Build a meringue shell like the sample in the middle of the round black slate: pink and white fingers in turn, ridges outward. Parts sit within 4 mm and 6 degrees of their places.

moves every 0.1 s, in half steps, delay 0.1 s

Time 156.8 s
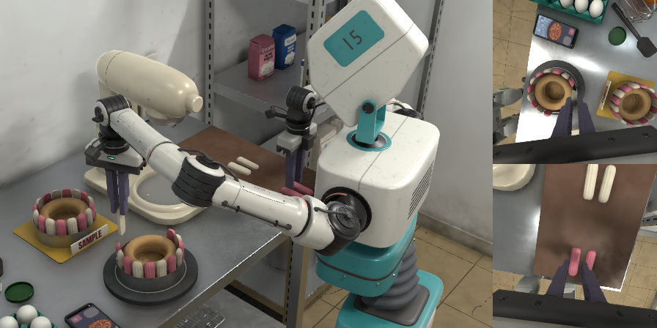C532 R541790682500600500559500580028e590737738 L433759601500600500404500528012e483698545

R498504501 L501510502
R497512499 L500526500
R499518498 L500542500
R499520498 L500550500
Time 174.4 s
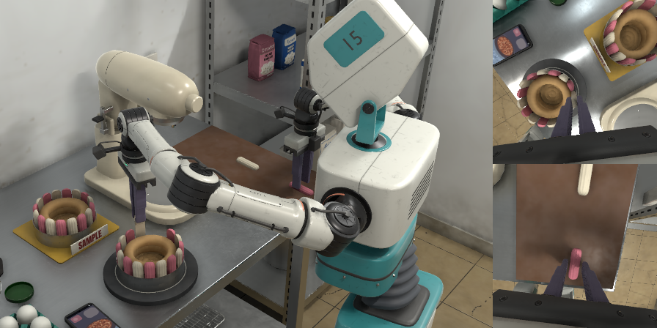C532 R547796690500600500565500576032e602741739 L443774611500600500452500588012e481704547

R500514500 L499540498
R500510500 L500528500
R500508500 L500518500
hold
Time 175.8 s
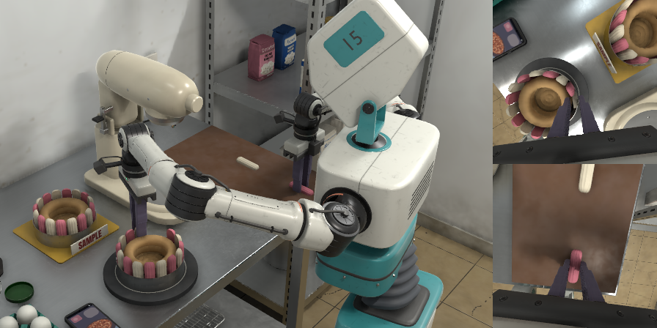C532 R547799690500600500565500576024e603742739 L443782611500600500452500588020e479708546

R499458498 L500458500502500499500
R488438488496508502500 L518442506508514494500
R470430469490522507500 L548444510521538487500
R451442447482538510500 L571456513530556483500e510504448
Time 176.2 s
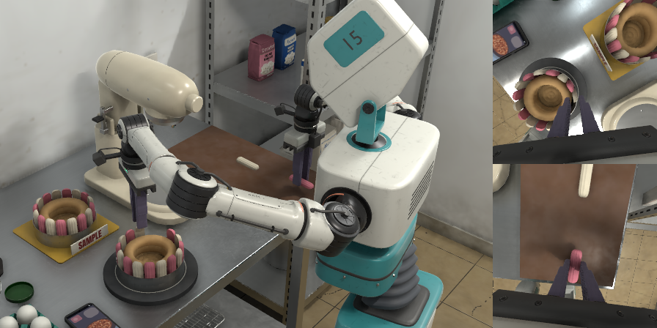C532 R546791689499600499567502574024e600739739 L444774612501600503456498590020e480706544

R435464428475552513500e453490492 L583468517539566484500
R425482417469558513500 L587476520544568486500
R422486414465560510500 L588478519547566489500
R422488414462560508500 L587478520551564493500
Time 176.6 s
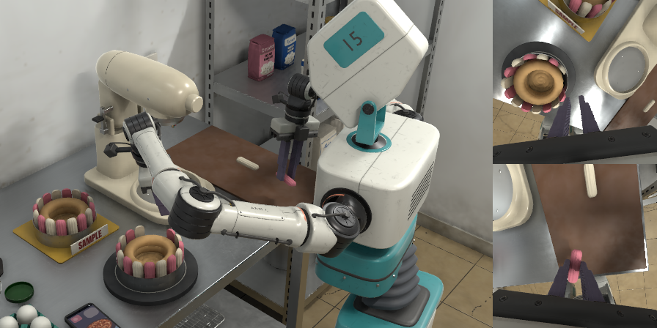C532 R533782674487598484588519544024e590738738 L461766615519595525500474597020e482709532

R422488414459558506500 L586478518556562498500
R420486414458556503500 L576478515552554500500
R420484414454556500500 L559482512542540502500
R420484414454554498500 L538490508527524502500
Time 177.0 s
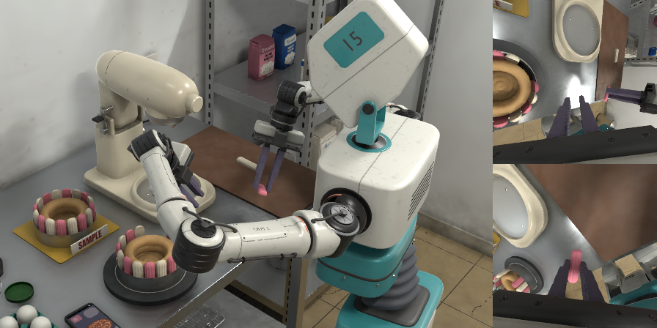C532 R513778652471588463596527488024e576743733 L481760619539578549542438566020e486720518

R423484416450552495500e460530473
R426482418452546494500
R431478425456538493500
R442474436465528495500
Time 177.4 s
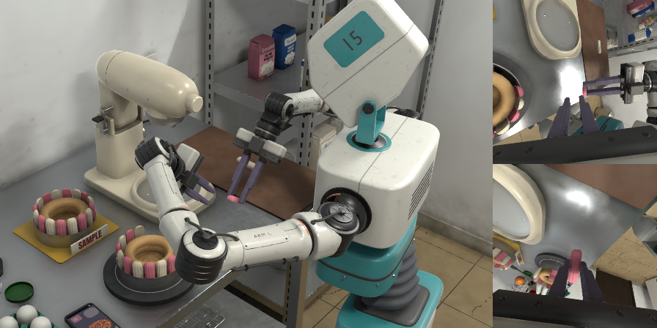C532 R498775636459575449586513451024e569748728 L484759620542575552547433558020e486721517

R455468452480518498500 L500500500502500499500
R470468465491508499500
R478470474 L500500500500500500500
R487478484
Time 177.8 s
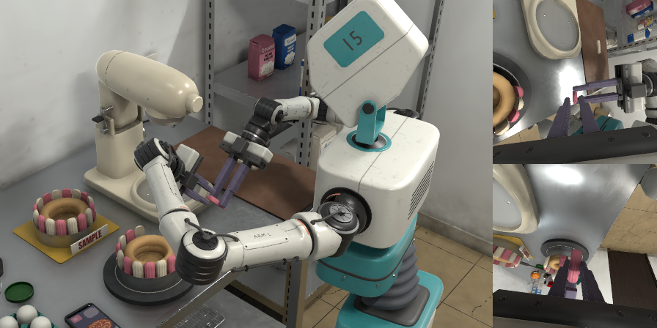C532 R488767624454567442578500437024e558749720 L484760620542574552547433557020e486722517

R495490493
hold
hold
L500500500500500500492
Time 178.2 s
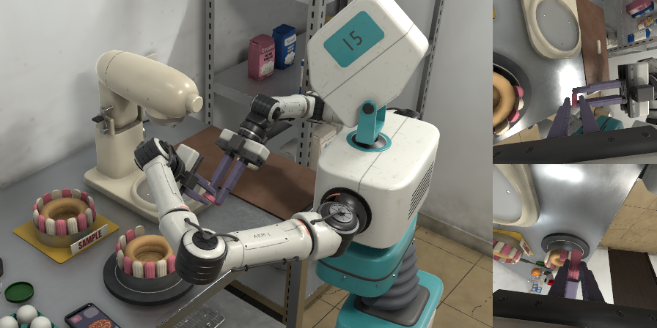C532 R487765623453567442578500437024e557748719 L484760620542574552547433558020e486722517

hold
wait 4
R500500500500500500508
hold
hold
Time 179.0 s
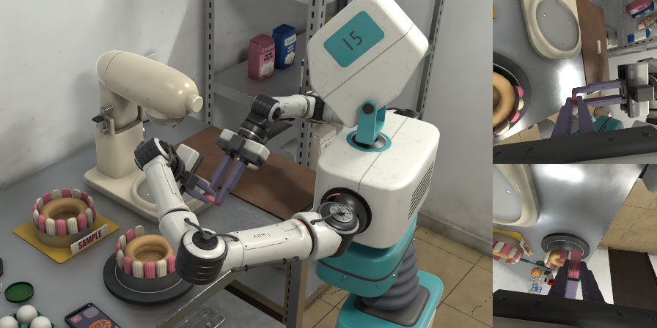C532 R487765623453567442578500437024e557748719 L484760620542574552547433558012e486722517

hold
hold
hold
R507490510
R519474529
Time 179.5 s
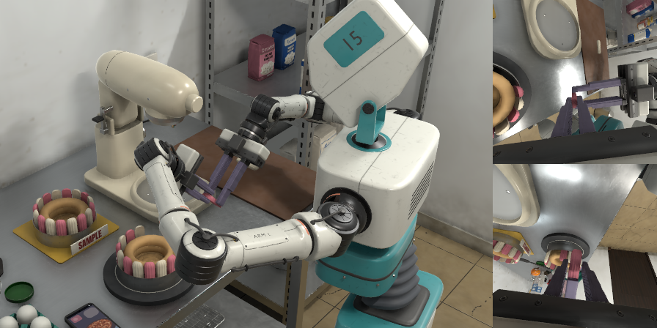C532 R487765623454567442578500437032e558748720 L484760620542574552547433558012e486722517

R525476554510492502500 L497500499496498500500
R526494582527478506500 L488500498492494501500
R523510599538468508500 L480500498486490502500
R521520606541462509500 L472502495479486502500
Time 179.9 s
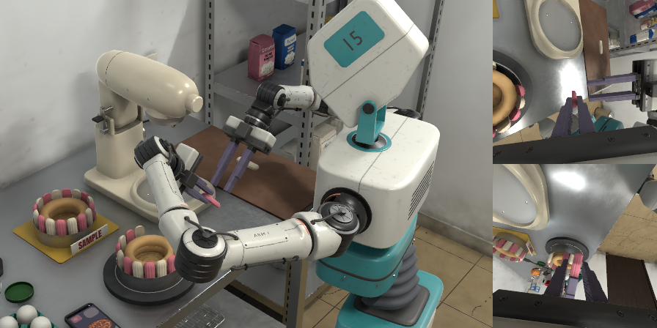C532 R492762637457573447584511447032e566743727 L483760619540577550545436562012e485720519

R520526609542458506500 L465502495475482502500
R520526609541458504500 L460502493471478504500e494464531
R520524609541456504500 L457500492470476506500
R521524611539454501500 L456498493471474508500
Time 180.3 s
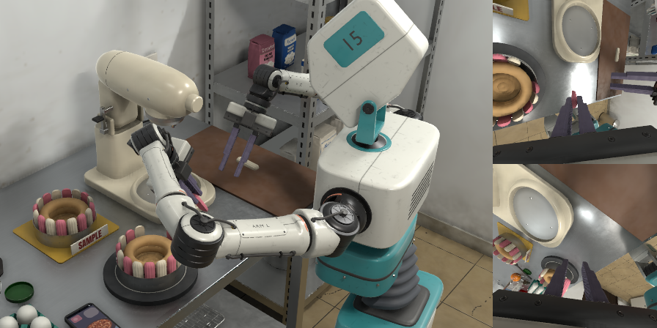C532 R497767661468586460595527482032e573740731 L475760618532586539536451579012e484713525

R519524611539454499500 L456500493471474508500
R518524610536452498500 L455502491473474507500
R520524609533450497500 L457500492473474509500
R521522611532450493500 L457500492474472511500
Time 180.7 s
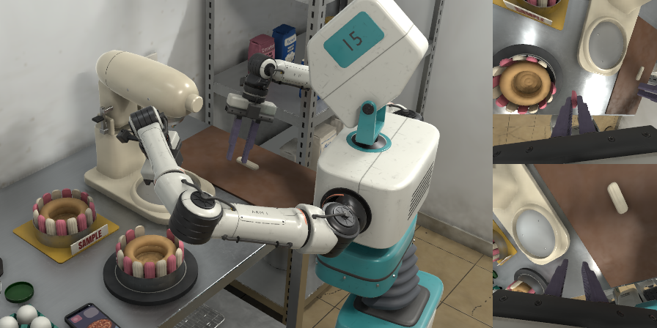C532 R501771683479594473594527519032e576738733 L466760617522594527522469592012e483708532

R521522611531450491500 L456498493475472513500
R520522609530448489500e506480504 L457500490476474515500
R517532601526452489500e509474505 L460498493479476513500
R515548587521460489500e511490506 L466498493483478512500
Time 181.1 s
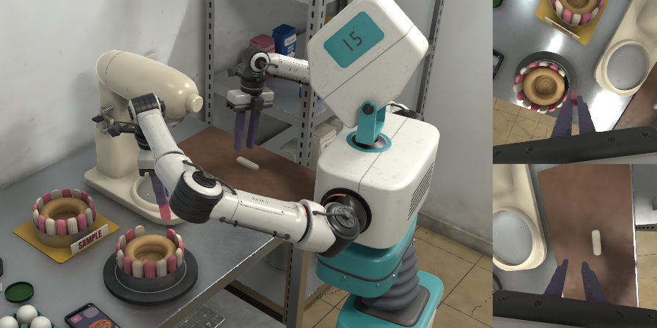C532 R506776707492599490580512558032e579735734 L456760615509599511504489599012e482703540

R511558563516472491500e508506503 L473500494487482510500
R504558531509486496500 L481500497491488508500
R501540508504494498500 L488498498495494504500
R500518500
